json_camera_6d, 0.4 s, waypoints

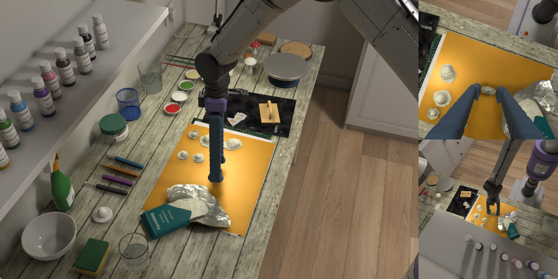R 25 86 1432, 1 70 71, -11 71 -70, 52. Camera 1131, -1 -70 -71
{"arm": {"position": [0.025, 0.086, 1.432], "rotation": [0.994, 0.067, -0.087, -0.109, 0.708, -0.698], "gripper": 0.052}}

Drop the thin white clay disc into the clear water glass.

{"arm": {"position": [0.024, 0.102, 1.449], "rotation": [0.994, 0.069, -0.085, -0.109, 0.709, -0.697], "gripper": 0.052}}
